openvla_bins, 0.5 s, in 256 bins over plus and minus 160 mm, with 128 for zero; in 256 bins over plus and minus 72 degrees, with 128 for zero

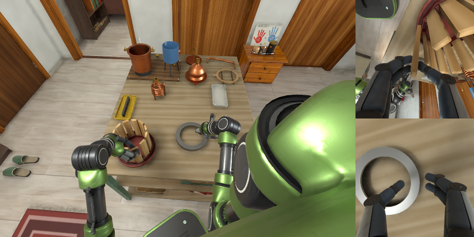R 160 88 896, 7 30 95, 98 16 -13, 43, tips 0 -30 146, 12 29 147, -12 30 146. L -187 137 693, 44 33 83, -46 -72 53, 6, tips 0 11 144, 12 -11 146, -12 -12 146. Base. Head -32 53. Camera 1594, 0 -60 -80

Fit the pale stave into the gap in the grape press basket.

128 128 128 128 128 128 86 128 128 128 128 128 128 128 128 128 120 115 141 123 132 129 0 128 128 128 128 128 128 128 128 128 128 128 128 128 128
